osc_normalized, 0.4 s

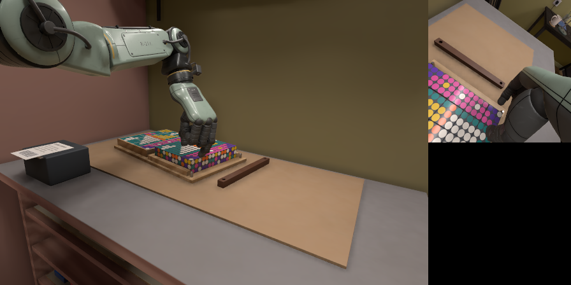R 554 -164 90, 12 22 -97, -43 -87 -25, 28, tips 20 23 148, 20 89 150, 8 52 89, -13 48 80. Base. Camera -70 -377 296, 93 23 -28, 25 -97 4

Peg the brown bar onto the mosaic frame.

[0.120, -0.279, 0.039, -0.220, -0.081, -0.013, 0.68, -0.002, 0.020, 0.000, 0.001, -0.037, 0.000, 0.000, 0.000, 0.000, 0.000, 0.000, 0.000, 0.000, 0.000, 0.000]
